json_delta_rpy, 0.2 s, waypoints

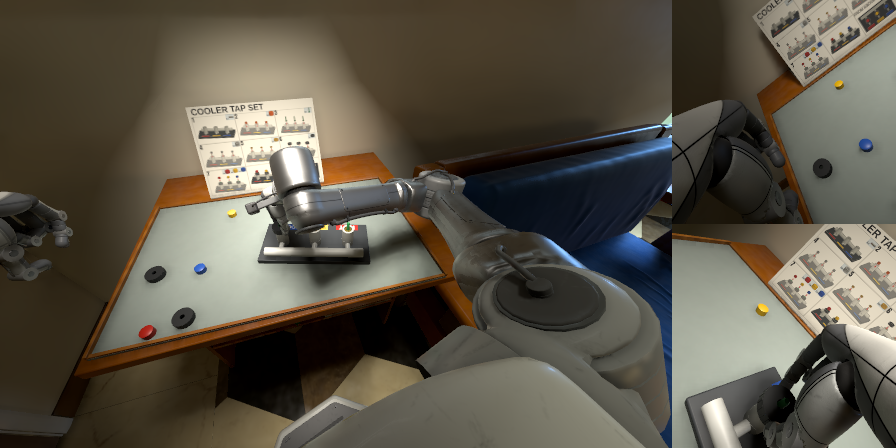R 562 -116 92, 0 1 -100, 100 9 0, 21, tips 14 25 134, 17 77 135, 7 48 68, -11 47 60. L 527 237 226, 0 0 -100, -97 26 0, 15, tips 16 -28 122, 18 -73 123, 7 -47 80, -11 -44 71. Base. Camera 126 -39 507, 62 -35 -70, -49 -87 0

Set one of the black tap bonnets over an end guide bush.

{"right": {"position": {"x": 0.2, "y": 0.1, "z": 1.0}, "rotation": {"roll": -0.6, "pitch": 0.0, "yaw": -22.8}, "grip": 0.22, "thumb": {"thumb_x": 0.0, "thumb_y": -1.3, "thumb_z": 0.0}, "index": {"index_x": 0.0, "index_y": 0.8, "index_z": 0.0}, "middle": {"middle_x": 0.0, "middle_y": -1.0, "middle_z": 1.3}, "ring": {"ring_x": 0.0, "ring_y": -0.7, "ring_z": 0.3}}, "left": {"rotation": {"roll": -0.1, "pitch": -0.2, "yaw": 0.0}, "grip": 0.16, "thumb": {"thumb_x": -0.4, "thumb_y": 0.4, "thumb_z": 0.0}, "index": {"index_x": -0.1, "index_y": -0.5, "index_z": 0.8}, "middle": {"middle_x": -0.3, "middle_y": -0.3, "middle_z": 0.0}, "ring": {"ring_x": 0.0, "ring_y": 0.1, "ring_z": -0.8}}, "base": {"forward": 0.0, "left": -0.6, "turn_left": 0.0}}
